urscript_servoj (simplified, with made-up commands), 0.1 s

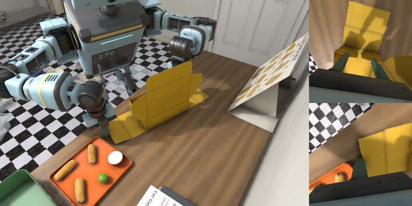R joints 130 47 -99 101 -86 83 -127, 534 -239 18, 0 3 -100, -1 100 3, 0. L joints 124 29 -80 96 91 -100 -23, 534 121 77, 0 0 -100, 100 1 0, 67. Torso joints 296. Base. Camera 1070 -312 642, -63 36 -69, 53 85 -4
right: servoj([2.2683, 0.8225, -1.7255, 1.7672, -1.4966, 1.4516, -2.2214])
right: rq_move(255)
left: servoj([2.1583, 0.5050, -1.4003, 1.6684, 1.5862, -1.7372, -0.3947])
left: rq_move(100)
set_torso([0.296])
set_base([0.000, 0.000, 0.0000])

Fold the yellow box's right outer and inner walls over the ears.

right: servoj([2.2532, 0.8641, -1.6610, 1.7495, -1.4079, 1.4036, -2.2851])
left: servoj([2.1497, 0.5064, -1.4058, 1.6674, 1.5828, -1.7323, -0.3996])
left: rq_move(99)
set_base([0.000, 0.000, -0.0001])
